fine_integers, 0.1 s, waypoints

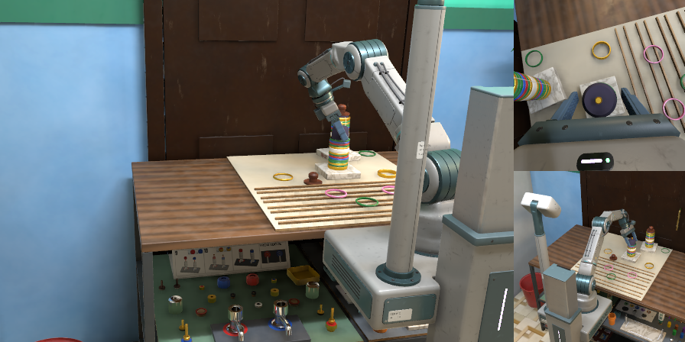R 693 -24 149, -8 -49 -87, -99 17 -1, 80. Base. Camera -997 682 599, 92 -23 -31, -23 -97 3
69276,-2429,14867,17462,-20682,4752,8033,0,0,0

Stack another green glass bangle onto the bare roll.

68659,-3490,15794,17469,-20651,4715,8033,-3,0,3
